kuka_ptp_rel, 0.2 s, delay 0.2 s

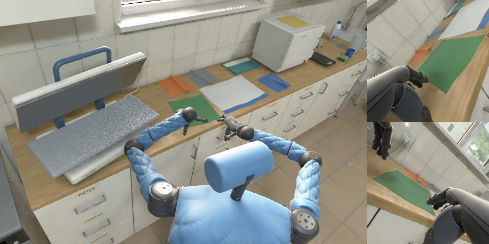R joints 107 21 -96 91 -139 46 -111, 691 28 923, 35 22 -91, 82 40 41, 96, tips 17 -13 122, 29 106 123, 6 107 125, -18 107 121. L joints 86 40 -53 108 40 -105 59, 634 249 956, 10 9 -99, -96 -26 -12, 96, tips 17 13 122, 29 -106 123, 6 -107 125, -18 -107 121. Torso joints 214. Camera -408 176 1911, 74 5 -67, 16 -98 10

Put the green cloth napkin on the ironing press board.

R: PTP_REL {A1 -2.23, A2 -2.87, A3 -1.35, A4 -11.24, A5 -0.16, A6 -13.88, A7 -5.40}
L: PTP_REL {A1 -0.31, A2 -2.13, A3 -1.20, A4 -2.12, A5 -2.10, A6 0.63, A7 1.17}
